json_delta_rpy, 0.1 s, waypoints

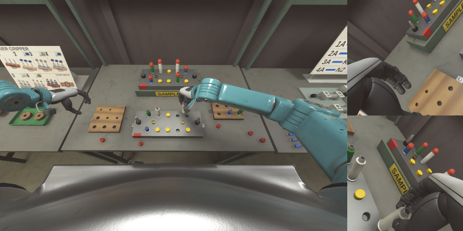R 449 -58 145, 0 0 -100, 89 46 0, 14, tips 15 33 123, 24 62 125, 7 62 125. L 402 420 192, 0 0 -100, -97 23 0, 45, tips 15 -16 124, 24 -77 125, 7 -77 125. Base. Head 0 60. Camera 97 0 635, 50 0 -87, 0 -100 0

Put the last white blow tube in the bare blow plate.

{"right": {"position": {"x": -7.6, "y": 33.5, "z": -10.4}, "rotation": {"roll": 0.0, "pitch": 0.0, "yaw": 2.1}, "grip": 0.01, "thumb": {"thumb_x": 1.8, "thumb_y": 13.5, "thumb_z": -4.7}, "index": {"index_x": -1.4, "index_y": -7.6, "index_z": -2.2}, "middle": {"middle_x": -0.4, "middle_y": -6.5, "middle_z": -2.6}}, "left": {"position": {"x": -0.2, "y": -0.4, "z": 0.0}, "thumb": {"thumb_x": 0.8, "thumb_y": 0.4, "thumb_z": 0.3}, "index": {"index_x": 0.0, "index_y": -0.1, "index_z": 0.0}, "middle": {"middle_x": -0.5, "middle_y": 0.0, "middle_z": 0.0}}, "base": {"forward": -0.2, "left": -0.2, "turn_left": 0.0}, "head": {"pan": 0.4, "tilt": 0.0}}
